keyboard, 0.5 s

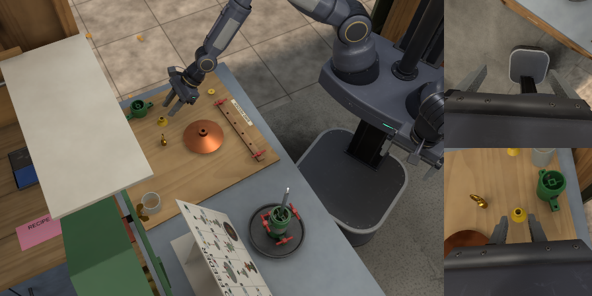R -181 1235 919, -58 75 -32, -48 0 88, 36. L 475 1005 572, 0 100 0, -78 0 62, 110. Base. Camera 1306, 0 85 52, 100 0 0

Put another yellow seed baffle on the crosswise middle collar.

R> a11 f14 s6
